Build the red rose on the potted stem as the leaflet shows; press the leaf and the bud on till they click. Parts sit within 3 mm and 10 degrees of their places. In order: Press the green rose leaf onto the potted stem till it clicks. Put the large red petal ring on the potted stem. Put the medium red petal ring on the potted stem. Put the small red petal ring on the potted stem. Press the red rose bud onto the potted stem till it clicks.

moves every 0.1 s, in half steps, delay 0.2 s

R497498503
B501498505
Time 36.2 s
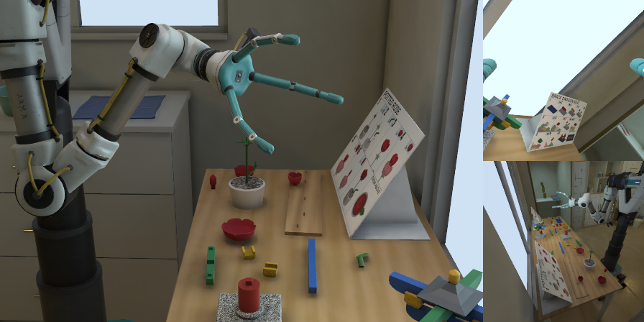C522 R521563476567507426429476433175t500404700i583548700m417548700e404617513

B503493518
R500498500 B507487534
B510481549
B512477559
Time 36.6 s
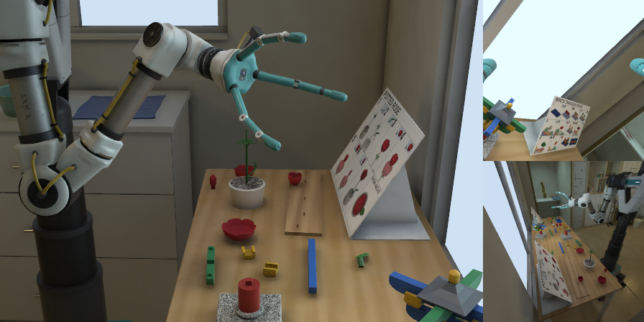C522 R527563482571507430433476430175t500404700i583548700m417548700e409617511

B513475564
B514476564
B513479559
B510483549
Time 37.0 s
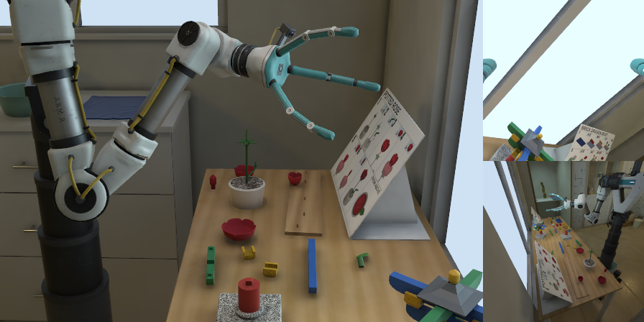C522 R553564500584507446449476417175t500404700i583548700m417548700e427617506

B507488535
B504494517
hold
hold
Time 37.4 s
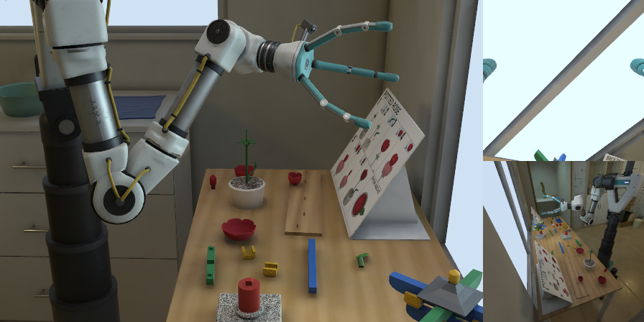C522 R561564511588507453456476413175t500404700i583548700m417548700e438617506

hold
hold
hold
R498512501t500504500i497498500m503498500
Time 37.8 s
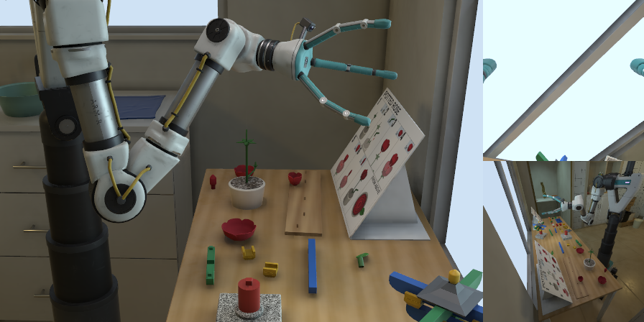C522 R561563512588507454456476413175t500404700i583548700m417548700e438617506

R498528508t500509500i492495500m508495500
R498550516t500512500i490494500m510494500
R499566520t500511500i490495500m510495500
R499576522t500511500i490495500m510495500
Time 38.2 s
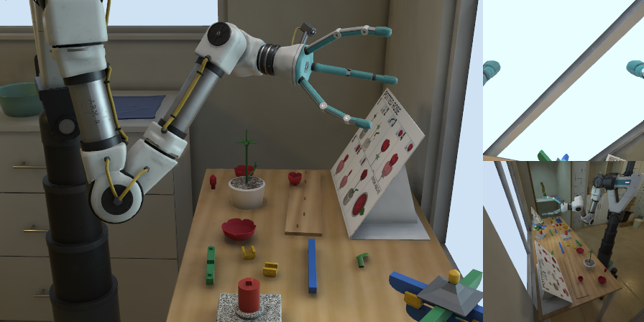C522 R561568512588507454456476413161t500413700i575543700m425543700e435617506

R499576522t500511500i490495500m510495500
R499566520t500511500i491494500m509494500
R498552516t500511500i491494500m509494500
R498528510t500511500i491494500m509494500
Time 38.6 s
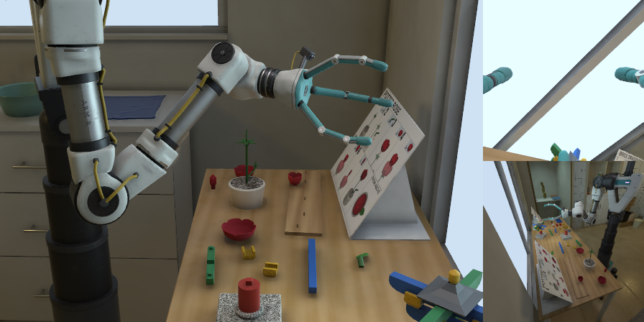C522 R561582516588507453456476413129t500429700i562536700m438536700e428618506

Rt500511500i490495500m510495500
Rt500511500i490495500m510495500
R498498501t500511500i490495500m510495500
Rt500511500i490494500m510494500
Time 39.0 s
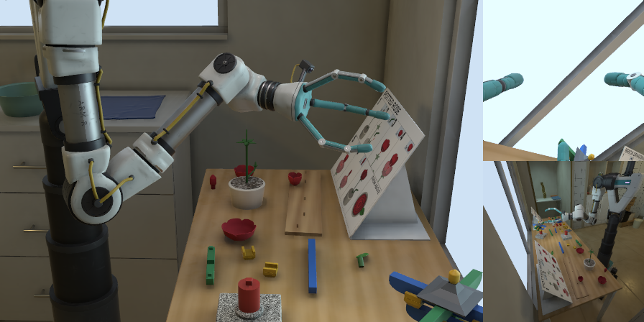C522 R561585517588507454456476413105t500442700i551530700m449530700e426618506

Rt500512500i490494500m510494500
Rt500512500i490494500m510494500
Rt500512500i490494500m510494500
R495496503t500512500i490494500m510494500
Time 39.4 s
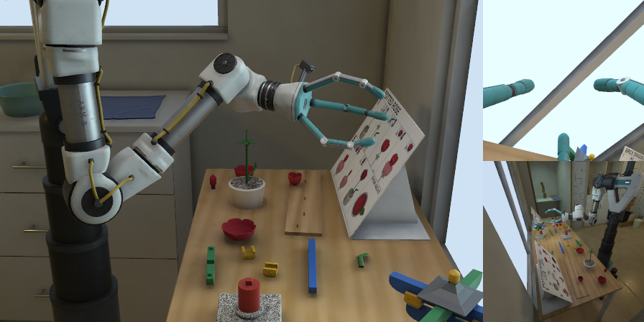C522 R561585517588507454456476413075t500457700i539523700m461523700e426618506

R495494505t500512500i489494500m511494500
Rt500513500i489494500m511494500
Rt500513500i489494500m511494500
Rt500506500i490494500m510494500
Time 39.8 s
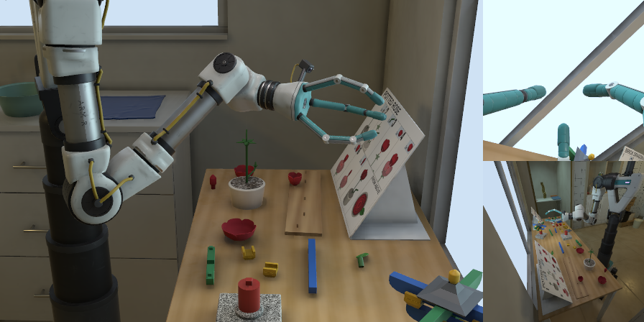C522 R561585517588507454456476413041t500475700i524514700m476514700e426618507

Rt500505500i495497500m505497500
Rt500503499i498498499m502498499
Rt500502500i499499500m501499500
R500494500494498499500
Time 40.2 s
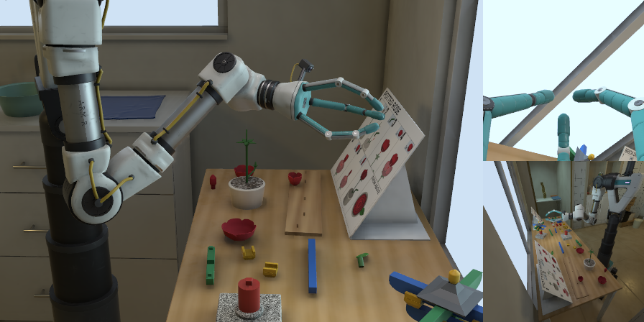C522 R561585517588507454456476413025t500482700i517510700m483510700e426618507

R508486502484494496500e504498483
R519474505468490494500e508496469
R531462508452484492500e514492454
R539452516435480490500e519488433
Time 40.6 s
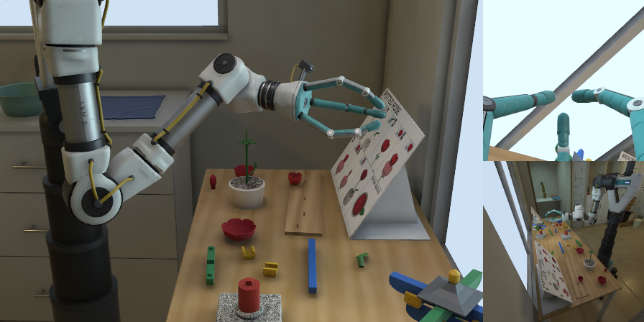C522 R563582517590502456458470414024t500482700i516509700m484509700e427618504

R543448525419474488500e523482415
R546446540403470484500e529474402
R544454556389468480500e532466390
R538466571378466477500e536456381
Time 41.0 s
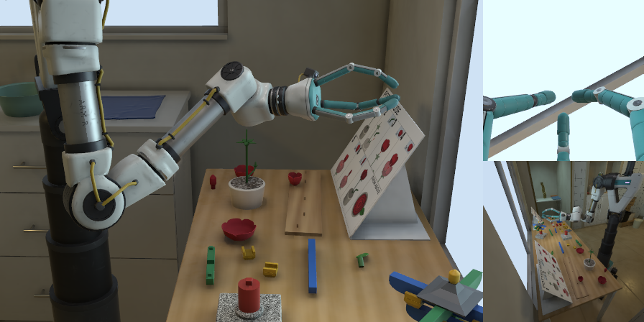C522 R571573522594479473466436431024t500482700i516509700m484509700e431615492

R529488582368464477500e540444376
R517516587360462473500e540434374
R506546584357460470500e541424376
R495578571357458470500e542414381
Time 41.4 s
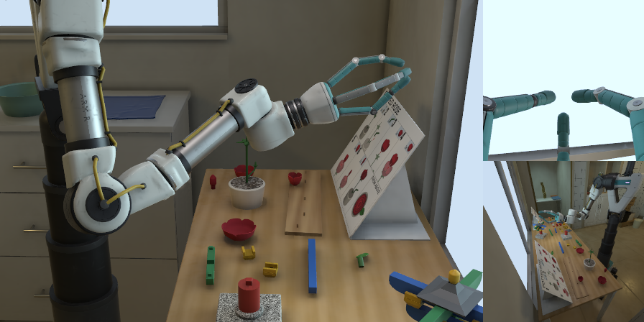C522 R577568538591462517464408487024t500482700i516509700m484509700e437607472

R483602549359456469500e542408389
R475620525363454470500e542402397
R470630497371452472500e541402411
R468632471383452475500e537406425
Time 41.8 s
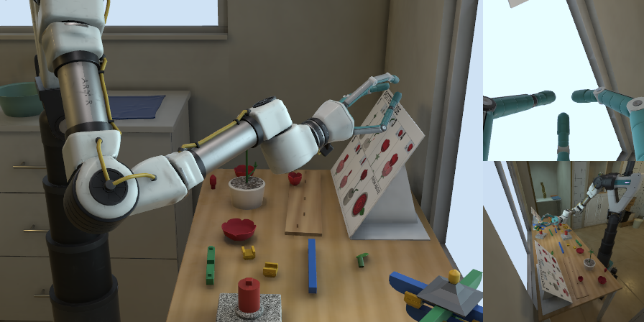C522 R575586551574482564443433547024t500482700i516509700m484509700e445592453

R467618450396454478500e534414440
R466604438409456483500e529420450
R470588431423462487500
R475568434438468491500
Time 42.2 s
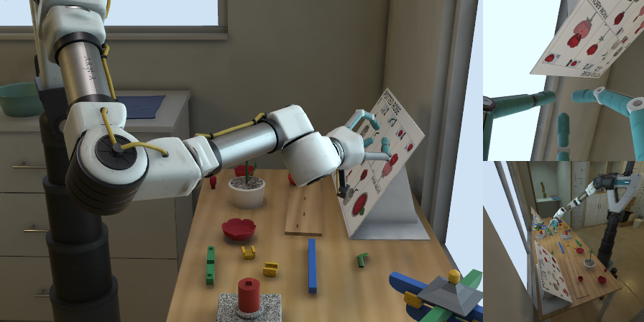C522 R568611545554522581422479558024t500482700i516509700m484509700e451576441

R483548446454476495500
R488526464470484497500
R492512483
hold
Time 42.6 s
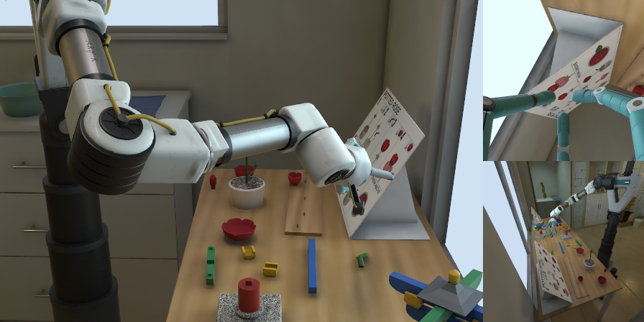C522 R564623535543545579412499548024t500482700i516509700m484509700e454567436

R496498501
hold
hold
R499514506489498501500
R499532510479496501500
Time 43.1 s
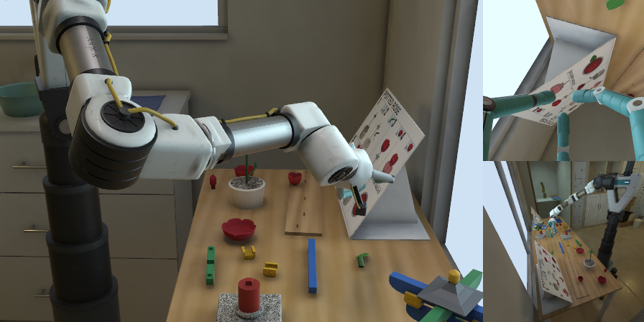C522 R564624534542547578412500547024t500482700i516509700m484509700e454566436

R500544516460490502500
R499546518446486503500
R501540519433482506500
R502536517428478509500
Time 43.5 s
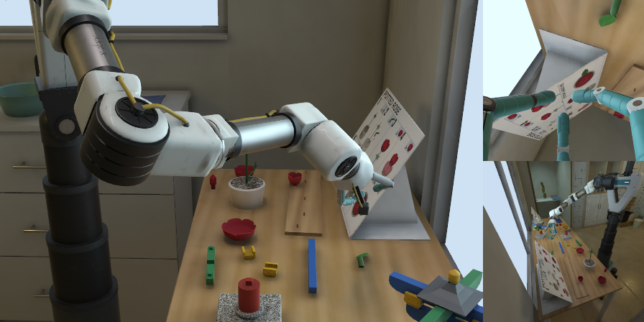C522 R564632535537562569409508541024t500482700i516509700m484509700e460565438

R506530516425474512500
R507528514424472514500
R504526516424470516500
R504526517425468520500
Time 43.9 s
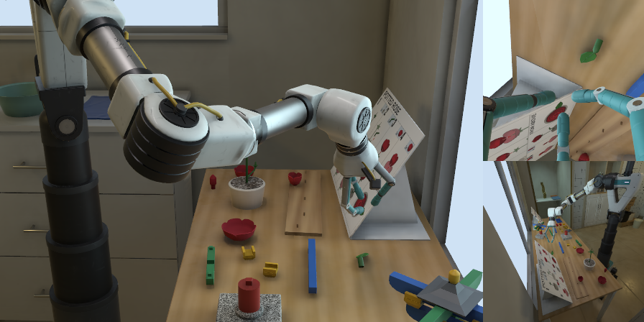C522 R564640536523588541404515522024t500482700i516509700m484509700e475570450

R504526517428466523500
R504528517429466528500
R502534517430464532500
R502540517433466535500
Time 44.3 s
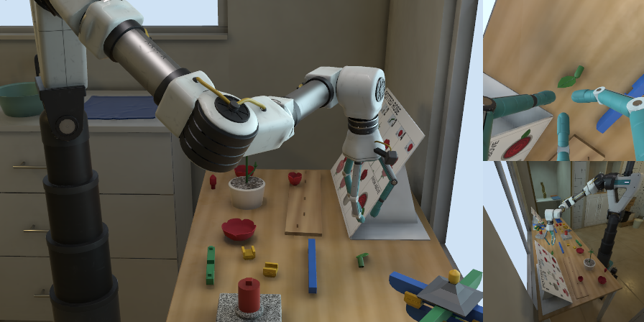C522 R564646536506600503400506497024t500482700i516509700m484509700e492573472

R502548515437468536500
R501556513444470535500
R498556508455476530500
R496552501468484521500
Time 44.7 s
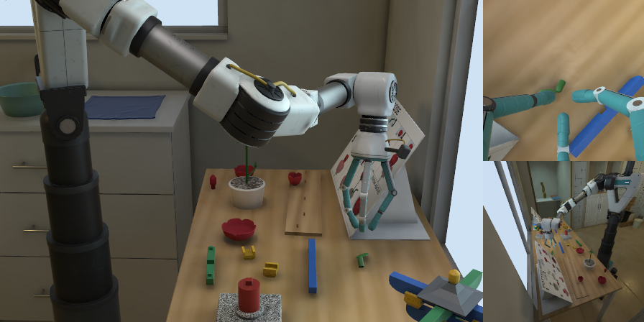C522 R564655536487593465404479480024t500482700i516509700m484509700e504573501

R494534499481490512500
R495516497
R496504499
hold
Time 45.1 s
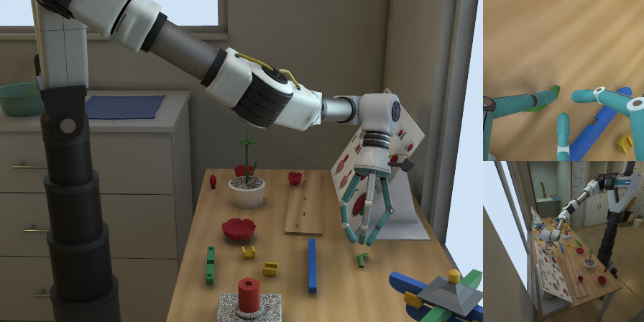C522 R563661535481585451409466477024t500482700i516509700m484509700e505573518

hold
hold
R498514493
R497532487502500499500
R495542486
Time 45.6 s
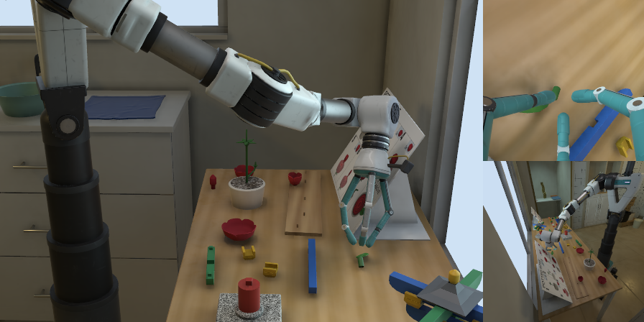C522 R563661535482585451409466476024t500482700i516509700m484509700e505573518

R494540490
R495532495
R495522497
R496514499
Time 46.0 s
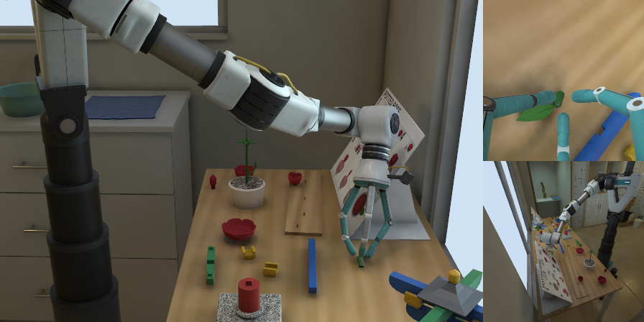C522 R563669533482586452409467476024t500482700i516509700m484509700e503576520

R496506499
hold
Rt500499500
Rt500502500i497498500m503498500
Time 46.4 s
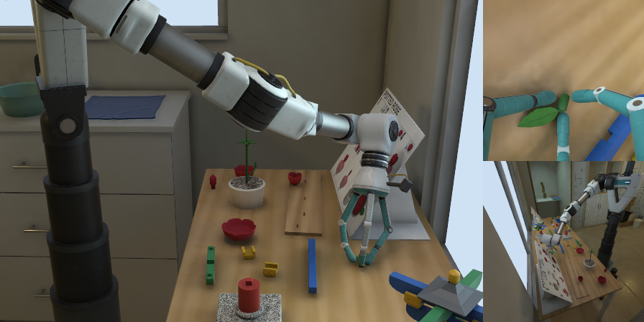C522 R563671533482586452409467476023t500483699i516509700m484509700e503576521

Rt500505500i495497500m505497500
Ri495497500m505497500
Rt500504501i495497500m505497500
Rt500504500i495497500m505497500
Rt500501500i499500500m501499500
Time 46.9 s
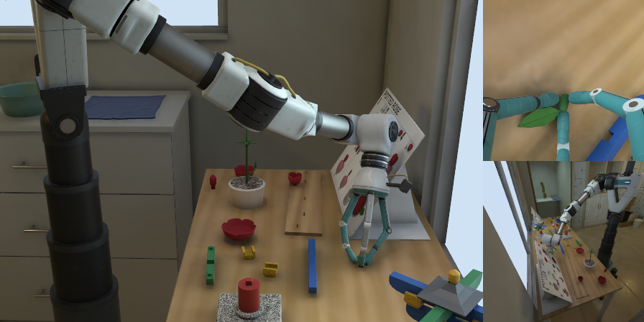C522 R563672533482586452409467476012t500488699i511506700m489506700e503576521

Rt500504498i494497497m506497497
hold
Rt500505498i493496497m507496497
hold
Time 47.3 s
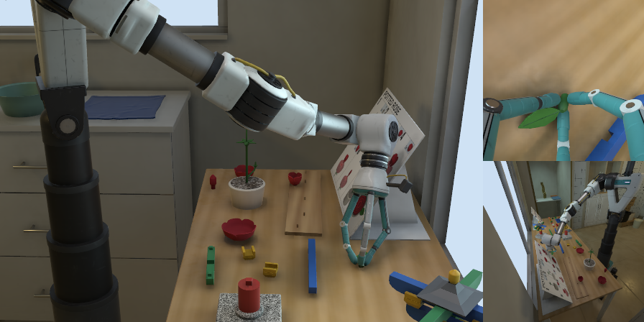C522 R563672533482586452409467476009t500489699i510506700m490506700e503576521

hold
R493478502500500498500
R487458509504502499500
R464436528511504497500
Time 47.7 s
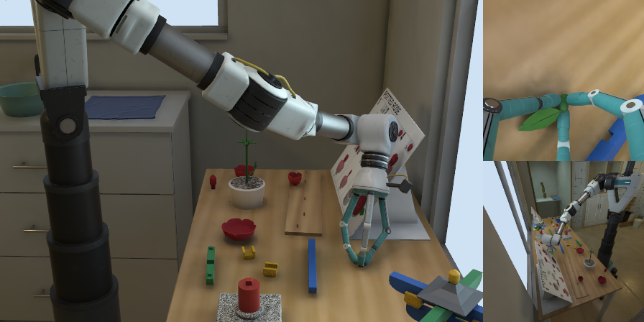C522 R563672533482586452409467476009t500490699i510506699m491506699e503576520

R440426549517506496500
R421422575526510494500
R414426594533512494500e496494427
R412434610538514495500e504480437
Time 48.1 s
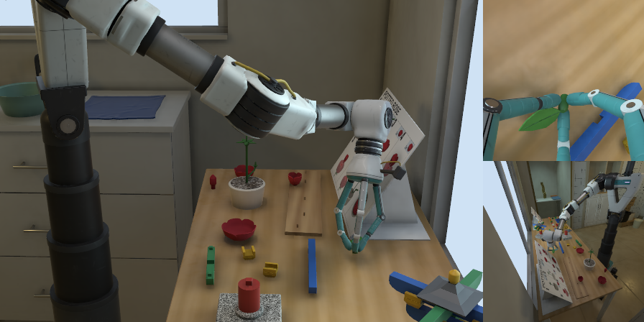C522 R557662539483589458407471475009t500490699i510506699m491506699e502577506

R414442621540516496500e502484451
R419448626544516497500
R424454631546516497500
R431458635548516498500
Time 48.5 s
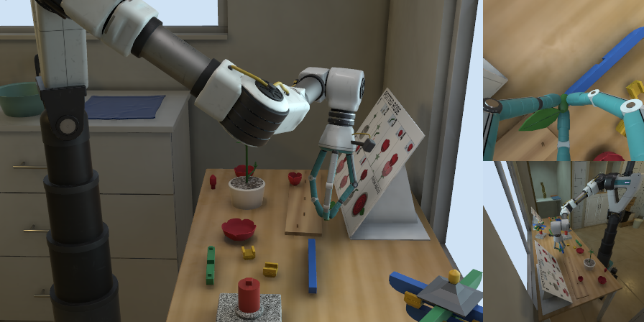C522 R541651562486598484404483478009t500490699i510506699m491506699e502575496

R435462636546518497500
R438468639544516499500
R438472639542514498500
R436478641539512500500
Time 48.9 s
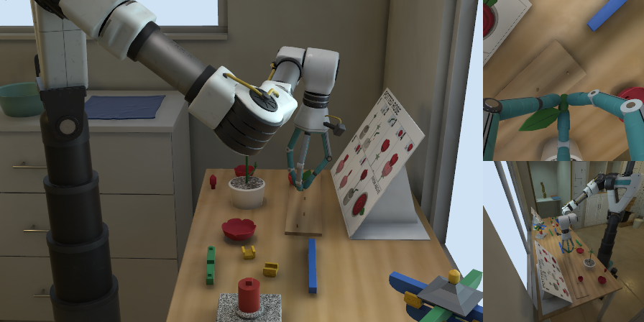C522 R531645584488599509402489483009t500490699i510506699m491506699e498580497

R431484633535512501500
R426492613527510501500
R422500588521506499500
R426506556515504500500
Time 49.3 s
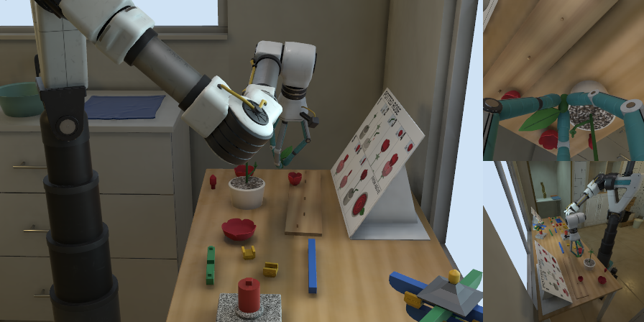C522 R521641609490594531401493489009t500490699i510506699m491506699e494587504

R435510529511502499500e466530496
R456506512e475520494
Rm506495498
hold
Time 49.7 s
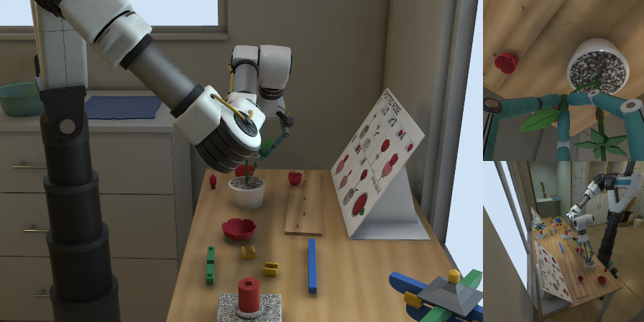C522 R509643619491592539401494490009t500490699i510506699m491506699e488592505

hold
hold
hold
hold
